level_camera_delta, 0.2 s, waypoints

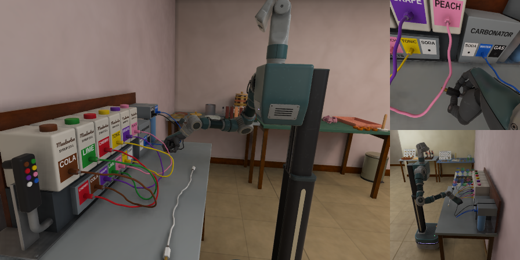R -133 404 1111, -20 89 -41, -87 2 48, 3, tips 18 34 105, 19 59 108, 6 45 63, -10 42 56, -22 41 51. Base. Camera 1290, 1 23 97, 100 -3 0

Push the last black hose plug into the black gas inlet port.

R487480521499518499497t501517490i504480486m500499500r500502499l501499500 B500500500
